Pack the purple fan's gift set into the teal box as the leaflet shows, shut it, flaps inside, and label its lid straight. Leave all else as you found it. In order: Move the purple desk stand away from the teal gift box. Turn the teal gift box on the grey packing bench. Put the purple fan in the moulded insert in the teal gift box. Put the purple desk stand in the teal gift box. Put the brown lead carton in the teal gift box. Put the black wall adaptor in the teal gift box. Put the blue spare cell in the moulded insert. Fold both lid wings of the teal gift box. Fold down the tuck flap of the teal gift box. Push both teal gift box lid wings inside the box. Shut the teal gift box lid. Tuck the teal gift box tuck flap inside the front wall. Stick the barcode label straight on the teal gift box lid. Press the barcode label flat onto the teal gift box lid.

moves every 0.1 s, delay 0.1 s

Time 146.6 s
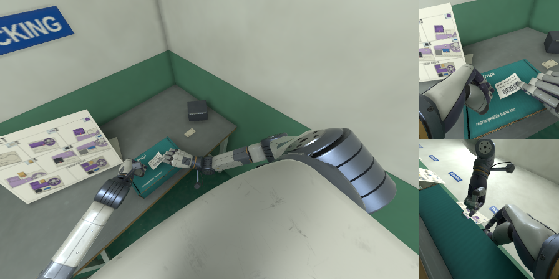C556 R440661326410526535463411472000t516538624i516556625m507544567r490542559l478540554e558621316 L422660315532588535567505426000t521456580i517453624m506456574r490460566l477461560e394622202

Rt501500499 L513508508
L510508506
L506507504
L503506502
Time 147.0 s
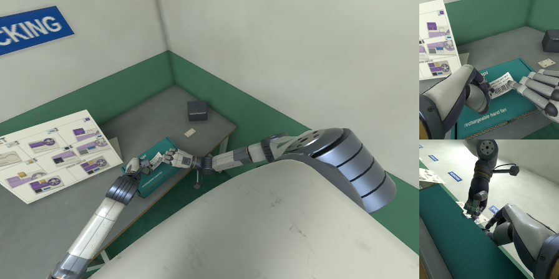C556 R440661326410526535463411472000t517538623i516556625m507544567r490542559l478540554e558621316 L427663318532588535568505427000t521456580i517453624m506456574r490460566l477461560e398625205

L501505501
L501505500
Rt500500501 L500505500
L501506500500500500500
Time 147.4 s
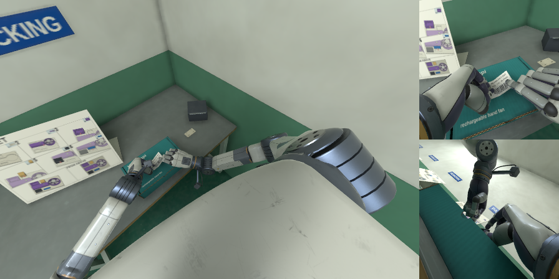C556 R440661326410526535463411472000t517538623i516556625m507544567r490542559l478540554e558621316 L428665319531588535568505427000t521456580i517454624m506456574r490460566l477461560e399626206

Rt499500501 L501507500i500498501
hold
Rt499500500 Li499496501
hold
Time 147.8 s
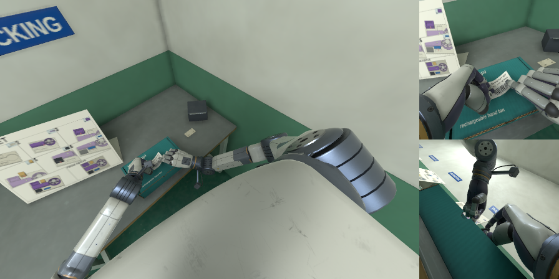C556 R440661327410526535463411472000t517538624i516556625m507544567r490542559l478540554e558621317 L427665320531588536568506427000t521456580i518455624m506456574r490460566l477461560e399626206

Li499495502
Li499495502
hold
hold
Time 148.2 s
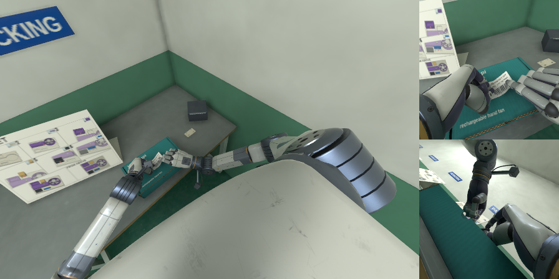C556 R440661327410526535463411472000t516538624i516556625m507544567r490542559l478540554e558621317 L428665320531588536568506427000t521456580i518454624m506456574r490460566l477461560e399626206

hold
hold
R499501502 Li499494502
hold
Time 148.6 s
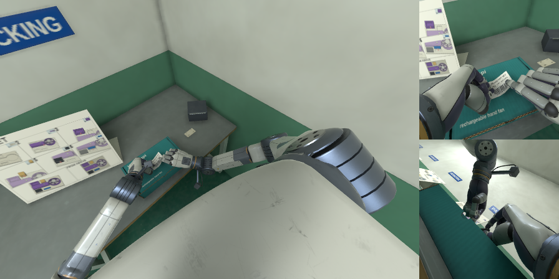C556 R440661327410526535463411472000t516538624i516556625m507544567r490542559l478540554e558621317 L428665320531588536568506427000t521456580i518454624m506456574r490460566l477461560e399626206

Li499493502
hold
hold
Li499493502
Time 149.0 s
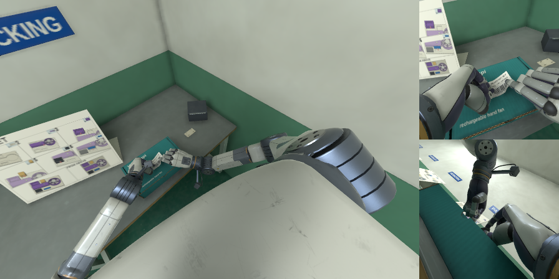C556 R440661327410526535463411472000t516538624i516556625m507544567r490542559l478540554e557621317 L428665320531588536568506427000t521456580i518454624m506456574r490460566l477461560e399626206

R501501502 Li498492502
hold
R502501503t499500499
R503500503 Li498491503
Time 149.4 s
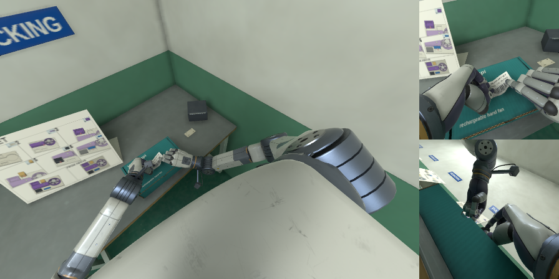C556 R440661327410526535463411472000t517538624i516556625m507544567r490542559l478540554e558621317 L428665320531588536568506427000t521456580i517454624m506456574r490460566l477461560e399626206

R503500503t498501499
R503500503
Li498491503
R502500503
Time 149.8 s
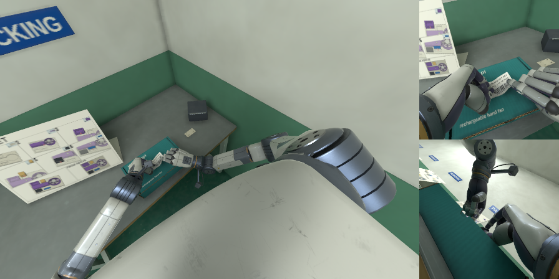C556 R441661328410526534463411472000t518537623i516556625m507544567r490542559l478540554e558621317 L428665320532588536568506427000t521456580i517453624m506456574r490460566l477461560e400626206

R502500502t496503500
R502500502
R502500502 L499507500
R503500503t496502499
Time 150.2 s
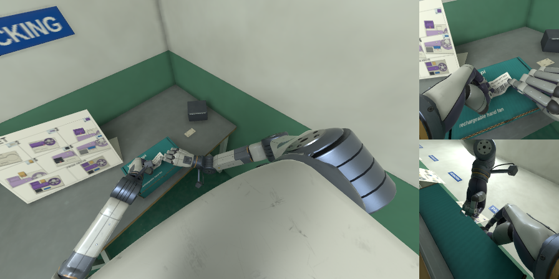C556 R441661328410526534463411472000t517538624i516556625m507544567r490542559l478540554e558621317 L428665320532588536568506427000t521456580i517453624m506456574r490460566l477461560e399626206

R503500504
R504499505t495501499
R505499505 Li498490503
R508498507t494501499
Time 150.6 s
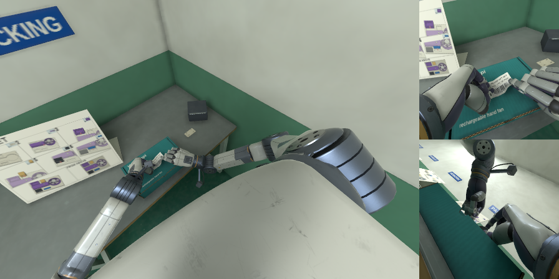C556 R442661328410526534463411472000t517538624i516556625m507544567r490542559l478540554e559620317 L428665320532588536568506427000t521456580i517453624m506456574r490460566l477461560e400626206

R511497508
R511497508t493501499
R508498506 Li498490502
R504499504499500500500 Li498490502
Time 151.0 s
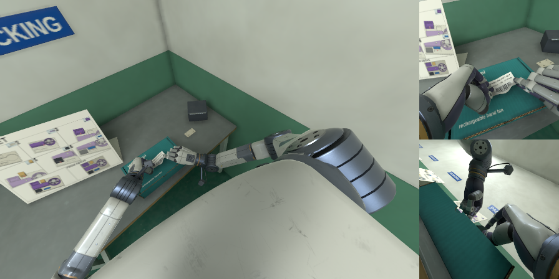C556 R445660330410526535463411472000t515538623i516557625m507544567r490542559l478540554e561619318 L428665320532588536568506427000t521456580i517450625m506456574r490460566l477461560e399626206

Li498491502
Rt501499500 Li499496502
Rt502499500
Rt503499501 Li499496501
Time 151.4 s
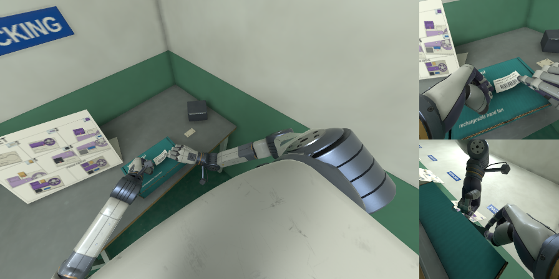C556 R446660331410526534463411472000t511539623i516557625m507544567r490542559l478540554e562618319 L428665320532588536568506427000t521456580i517449625m506456574r490460566l477461560e399626206

Rt503499501 Li499496501
Li499496501
Rt502500500
Rt502500500 Li499496501
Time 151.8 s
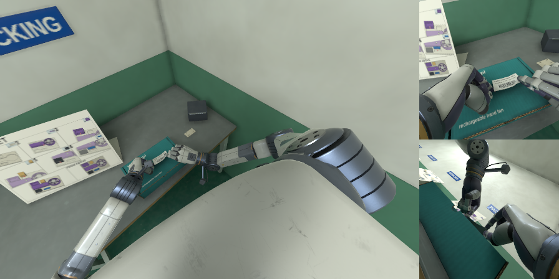C556 R446660331410526534463411472000t515537624i516557625m507544567r490542559l478540554e562618319 L428665320531588536568506427000t521456580i517451625m506456574r490460566l478461560e399626206

Li499497501
hold
hold
Li499498500
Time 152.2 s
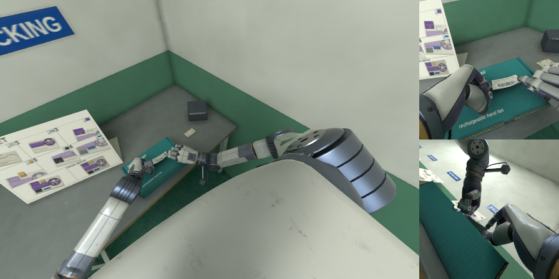C556 R446660331410526534463411472000t516537624i516557625m507544567r490542559l478540554e562618319 L428665320531588536568506427000t521456580i517451625m506456574r490460566l478461560e399626206

hold
R499501500
Li500499500
R498501499
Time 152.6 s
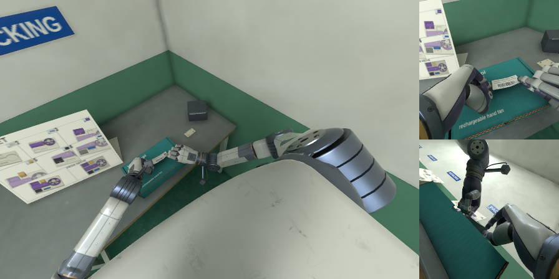C556 R446660331410526534463411472000t516537624i516557625m507544567r490542559l478540554e562618319 L428665320531588536568506427000t521456580i517450625m506456574r490460566l478461560e399626206

R497501499
R497502499 Li499500500
R497502499 Li500501500
R497502499 Li500503499
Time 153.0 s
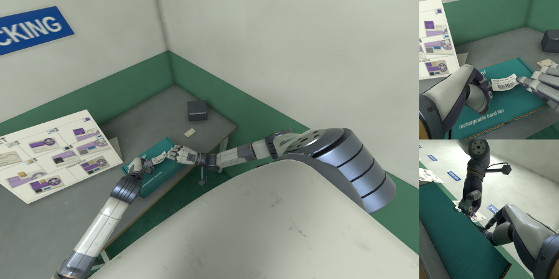C556 R445660330410526534463411472000t516537624i516557625m507544567r490542559l478540554e561619318 L428665320531588536568506427000t521456580i517450625m506456574r490460566l478461560e399626206

R497501499t499500500 Li500504499
Li501505498
R498501499 Li501505498
Li500502499
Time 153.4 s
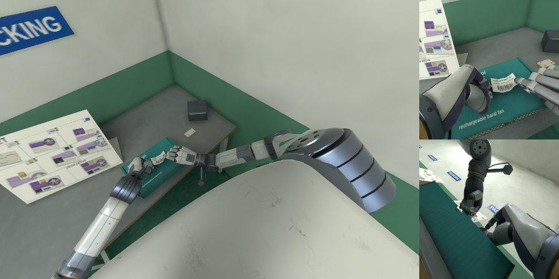C556 R444661330410526534463411472000t516537624i516557625m507544567r490542559l478540554e560619318 L428665320531588536568506427000t521456580i517451624m506456574r490460566l478461560e399626206

R499500500 Li500501500
Li500502499
Li500503499
Li501505498
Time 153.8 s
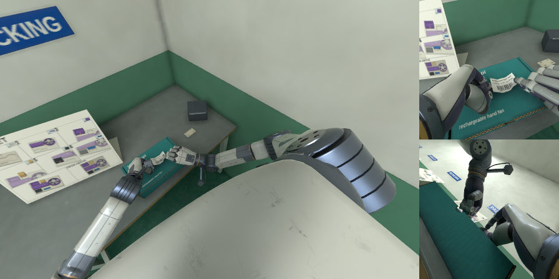C556 R444661330410526534463411472000t516537624i516557625m507544567r490542559l478540554e560619318 L428665320531588536568506427000t521456580i518454624m506456574r490460566l478461560e399626206

hold
Rt501501500 Li501506497
Li501506497
hold
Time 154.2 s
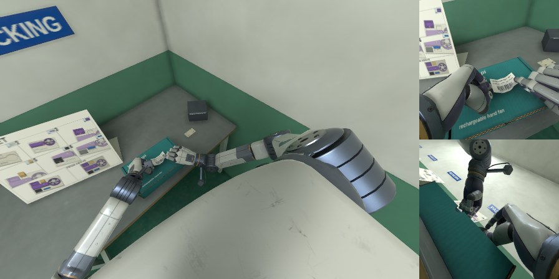C556 R444661330410526534463411472000t516537624i516557625m507544567r490542559l478540554e560619318 L428666320531588536568506427000t521456580i518458622m506456574r490460566l478461560e400626206

hold
Li500501500
Rt500499500
hold
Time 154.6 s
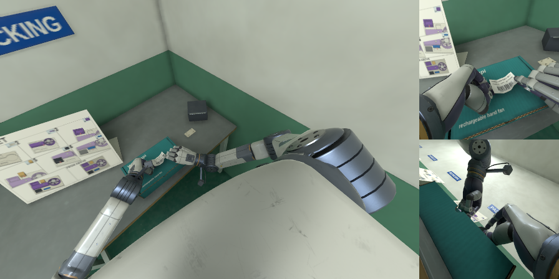C556 R444661330410526534463411473000t516538624i516557625m507544567r490542559l478540554e560619318 L428666319531588536568505427000t521456580i519462620m506456574r490460566l478461560e400626206

R500500499
hold
Li500499500
hold
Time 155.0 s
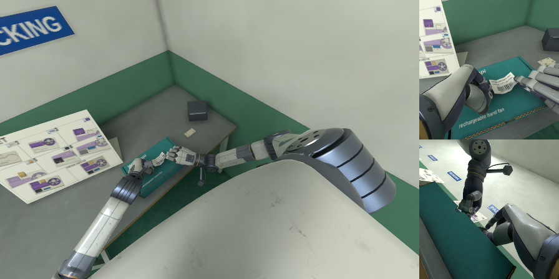C556 R444661330410526534463411472000t516537624i516557625m507544567r490542559l478540554e560619318 L428666319531588536568505427000t521456580i519462620m506456574r490460566l478461560e400626206

Li499498501
Li499497501
hold
Rt499500500 L501502499i499497501
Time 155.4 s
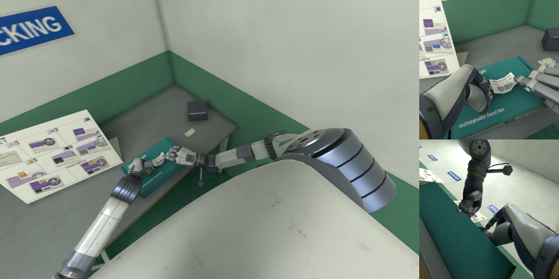C556 R444661330410526534463411472000t516537624i516557625m507544567r490542559l478540554e560619318 L428666319531588535568505427000t521456580i519462620m506456574r490460566l478461560e400626206

L501501498
L501499497
L501498497i500499501
L501498497i500501500
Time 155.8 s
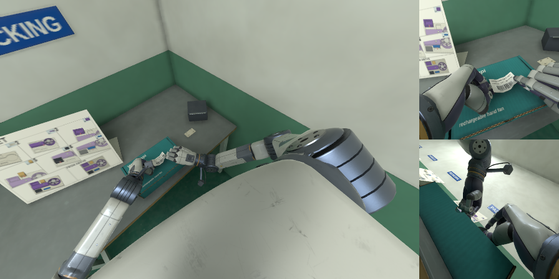C556 R444661330410526534463411473000t516537624i516557625m507544567r490542559l478540554e560619318 L428666319532588535568505427000t521456580i519460620m506456574r490460566l478461560e400626205

L501497497i499496502
Rt501500500 L500498497i499494503
L499498497i499494503
L498499497i499497502
